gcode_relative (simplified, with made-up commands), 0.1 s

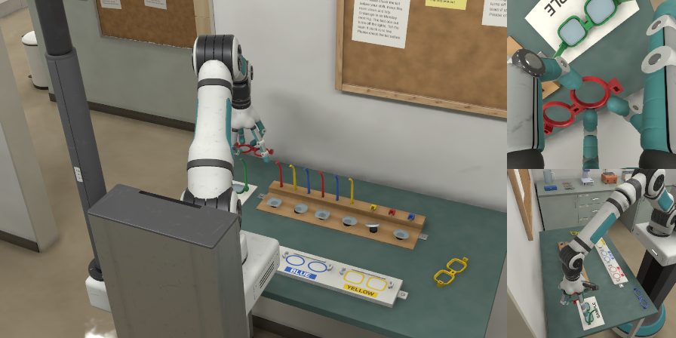R 648 229 124, 1 0 -100, 100 -3 1, 39, tips 0 -30 133, 95 -31 143, 17 20 133, -17 21 133, -92 -30 144. Base. Camera -825 -571 1146, 74 39 -55, 43 -90 -5

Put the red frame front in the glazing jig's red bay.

G91 G1 X-20.4 Y-9.2 Z14.1 A-0.1 B-0.1 C-0.2 S24.4
